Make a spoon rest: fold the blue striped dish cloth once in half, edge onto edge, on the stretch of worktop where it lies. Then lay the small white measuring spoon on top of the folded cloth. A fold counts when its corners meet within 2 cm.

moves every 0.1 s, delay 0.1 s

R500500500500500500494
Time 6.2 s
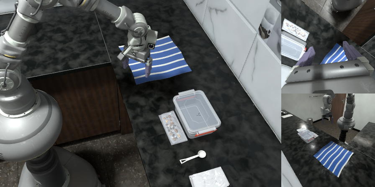C551 R501719461500600500412500548094e431616445

R500503504500502500500
R500509511500505500482
R501517523500510500500
R502525534500515500469
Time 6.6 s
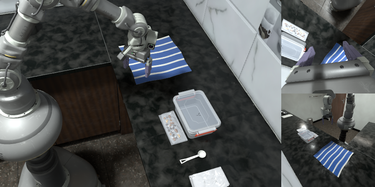C551 R501722464500600500415500553078e432617447

R502531542500519500500
R502534546500521500497
R502535548500521500500
R502534550500521499500
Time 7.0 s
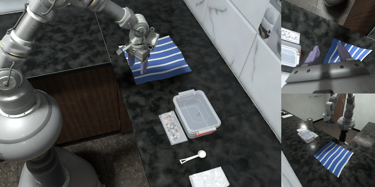C551 R502734479499600500431500572060e437625458

R502533550500522499500
R503532551500522499500
R502530549500521500500
R502528547500520500500
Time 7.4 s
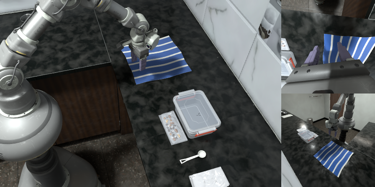C551 R503744495500600500449500586060e440632468

R502523540501516499500
R502517530501512499500
R501510517501507499500
R500504508
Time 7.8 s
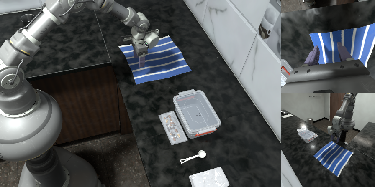C551 R503752509500600500467500594060e442644479

hold
R500500500500500500500
hold
hold
R501504499
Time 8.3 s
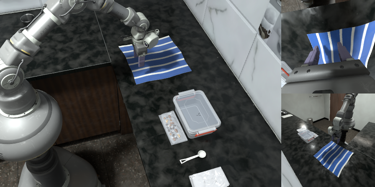C551 R503753510500600500468500595060e442644480

R502512498
R504524498
R506533497
R506534497
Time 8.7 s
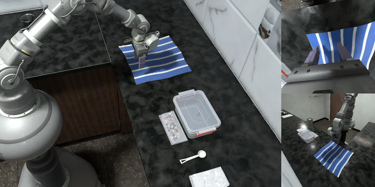C551 R504758509500600500468500595060e445649480

R504530497500499499500
R502523498
R501517499
R501512500500500500500
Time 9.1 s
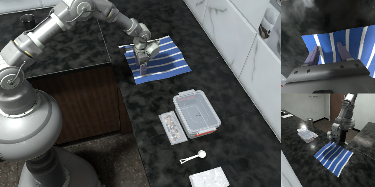C551 R506768508500600500467500595060e447655481

hold
hold
R499502499
R497502497
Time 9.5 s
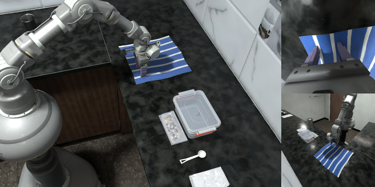C551 R506770508500600500467500595060e448656481

R495502493
R491501487
R487501481
R484501476
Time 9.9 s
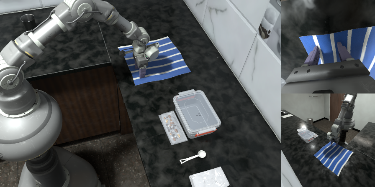C551 R504770505500600500467500595060e447653480

R482501474
R482502474
R483501476
R486502481
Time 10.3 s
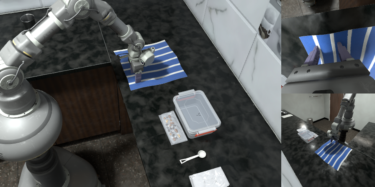C551 R499770497501600500467500595060e447648477

R490501486
hold
R497502496
hold
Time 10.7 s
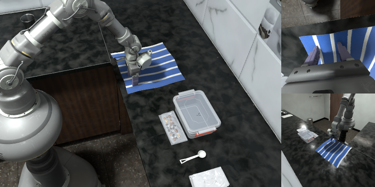C551 R496770493500600500467500595060e446645475

hold
R499492499
R502482498500500500491
R512471496
R525468493501500500482
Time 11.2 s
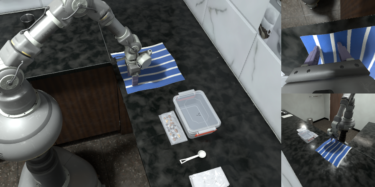C551 R496768493500600500467500595060e445644474

R541476489502500500500
R552487486502500500490
R556496485502500500500
R553499486502500500496
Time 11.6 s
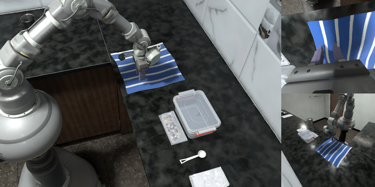C551 R510759489500600502467498594032e451646468

R542500488502500500500
R530500491502500499500
R516500496
hold
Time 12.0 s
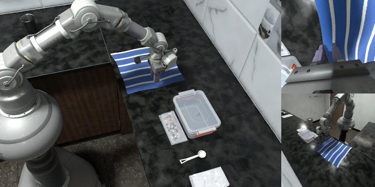C551 R525759485500600504467496594028e457653464

hold
hold
R500508498
R499517497500501500500
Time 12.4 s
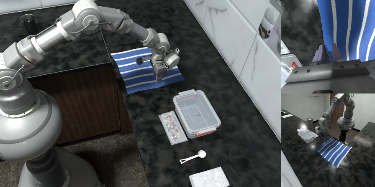C551 R525759485501600504467496594028e457654464

R499524496
R500524497
R500521498
R500517499
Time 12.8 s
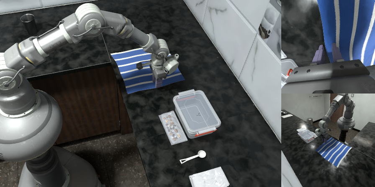C551 R525768484500600504468496595028e459659464

R499510499
hold
R500501500
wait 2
R500501500500500500496
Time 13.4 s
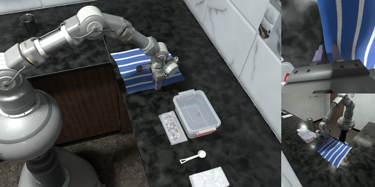C551 R525770484500600504468496595028e460660464

hold
R500502500
hold
R500502500501500500494
R499502501
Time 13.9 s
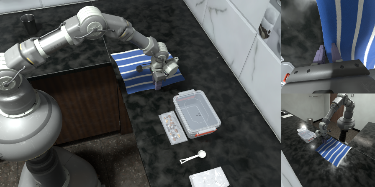C551 R525770483500600504468496595018e460660464

R499502502500500500492
R498502503
R498502504500500500497
R498502505
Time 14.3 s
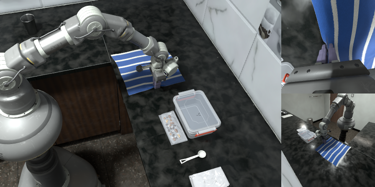C551 R525770484500600504468496595005e460660464

R498502505500500500503
R498502505
R498502505
hold
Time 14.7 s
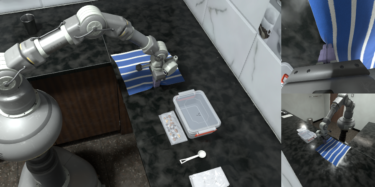C551 R525770486500600504468496595005e459660465

hold
hold
R499502501500500500495
hold
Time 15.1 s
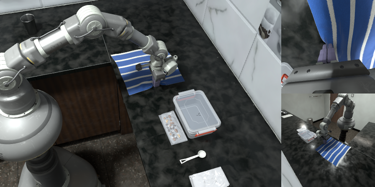C551 R524770486500600504468496595006e459660465

hold
hold
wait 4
R499493502
R498483505
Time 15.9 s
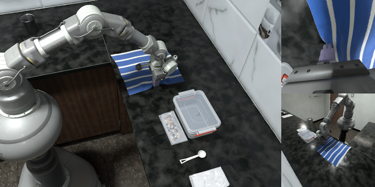C551 R524770486500600504468496595002e459660466

R497471510
R494464515
R491462524
R488462532
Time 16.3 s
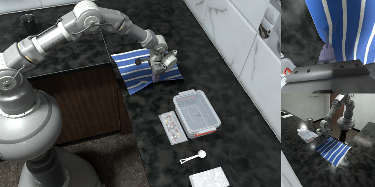C551 R523762489501600504468496595002e457655466

R485466540
R484472545
R483481549
R482488552
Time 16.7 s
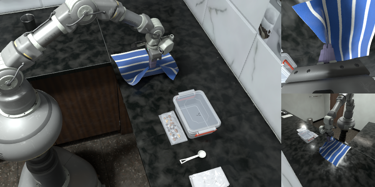C551 R518749504500600504468496595002e449649474

R481497552500500500500
R481504552
R482511551499500499500
R483517550498500499500
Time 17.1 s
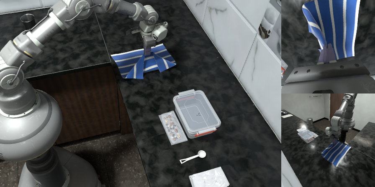C551 R512748520500600504468497595002e446652481

R483523548497500499500
R484527545497500499500
R485532541497500498500
R487535536497500498500
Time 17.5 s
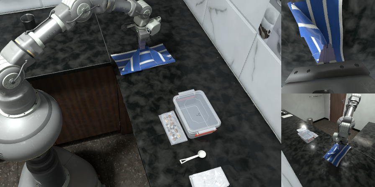C551 R506756539501600500468501595002e442667493

R490532527
R494526518498500499500
R497514509
hold
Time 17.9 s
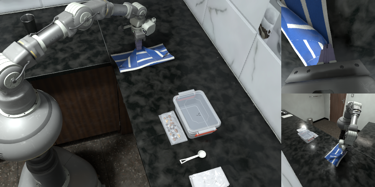C551 R503766548503600497468504595002e441678497

R500501501
hold
hold
hold
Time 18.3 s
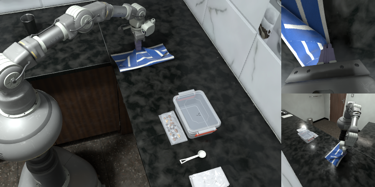C551 R503768549503600496468505595002e441681498

R500499499500500500513
hold
hold
hold
R499497500500500500506
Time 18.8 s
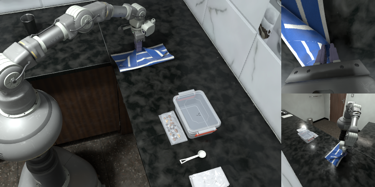C551 R503768549503600496468504595015e441681498

R499489500
R500479500500500500508
R503471498500502499500
R507469496500504497500
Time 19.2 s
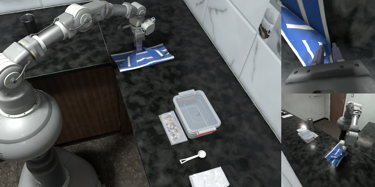C551 R502765549503600496468504595029e441679497

R511475494500509494500
R515482492500513491500
R518489491500517489500
R521493489500518488500
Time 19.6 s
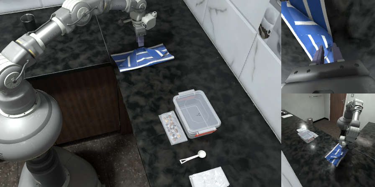C551 R507755547510599496480506598029e439670497

R522496488500518487500
R522499488500518487500
R521502488500518487500
R521506488500518488500
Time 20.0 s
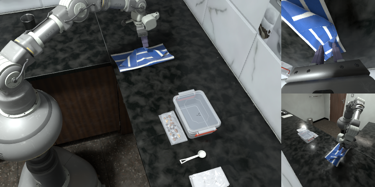C551 R514754543524597492503507600029e437669499

R520508488500517488500
R518507490500516489500
R513506492500512491500
R510504494500509494500
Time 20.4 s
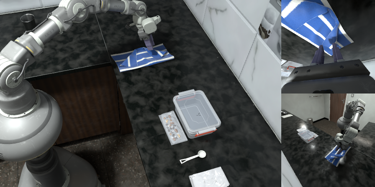C551 R521757539535593486525505597029e436674501

hold
hold
hold
R500500500
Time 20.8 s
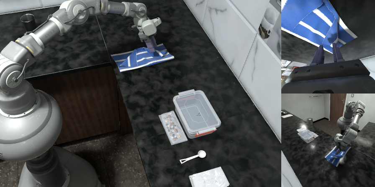C551 R523758538538591484530504595029e436676501

R500508500499499499500
R501516500499499498500
R501521501498499497500
R501521501499499497500
R500518501
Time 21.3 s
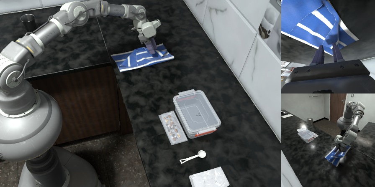C551 R524763538540590483530505595029e436681502

R500515500
R500509500
hold
hold
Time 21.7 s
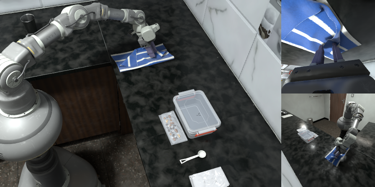C551 R524768538541590483529505596029e436683502

hold
hold
R500500500500500500496
hold
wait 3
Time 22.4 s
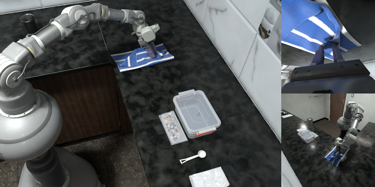C551 R524768538541590483529505596027e436683502

R500500501500500500494
R500500502500500500487
R501500503
R501500504500500500495
